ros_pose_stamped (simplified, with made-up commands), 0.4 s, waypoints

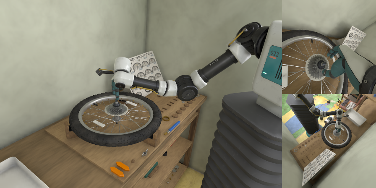R 504 -486 988, 0 -1 -100, -4 -100 1, 52, tips 15 13 124, 23 80 125, 6 80 125, -10 40 66, -21 40 59. Base. Camera 665 454 1477, -27 -85 -45, -96 28 4
pose: {position: {x: 0.5039, y: -0.4865, z: 0.9876}, orientation: {x: 1.000, y: -0.019, z: -0.001, w: 0.005}}
gripper: {position: 0.0522}
thumb: {thumb_x: 0.0152, thumb_y: 0.0130, thumb_z: 0.1241}
index: {index_x: 0.0234, index_y: 0.0802, index_z: 0.1254}
middle: {middle_x: 0.0064, middle_y: 0.0803, middle_z: 0.1251}
ring: {ring_x: -0.0097, ring_y: 0.0401, ring_z: 0.0657}
little: {little_x: -0.0213, little_y: 0.0398, little_z: 0.0585}
base: {forward: 0.0000, left: 0.0000, turn_left: 0.000}

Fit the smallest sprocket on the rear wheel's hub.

pose: {position: {x: 0.5039, y: -0.4865, z: 0.9896}, orientation: {x: 1.000, y: -0.021, z: 0.001, w: 0.006}}
gripper: {position: 0.0527}
thumb: {thumb_x: 0.0148, thumb_y: 0.0126, thumb_z: 0.1242}
index: {index_x: 0.0230, index_y: 0.0807, index_z: 0.1254}
middle: {middle_x: 0.0064, middle_y: 0.0806, middle_z: 0.1251}
ring: {ring_x: -0.0098, ring_y: 0.0401, ring_z: 0.0653}
little: {little_x: -0.0213, little_y: 0.0388, little_z: 0.0595}
base: {forward: 0.0001, left: 0.0000, turn_left: 0.001}
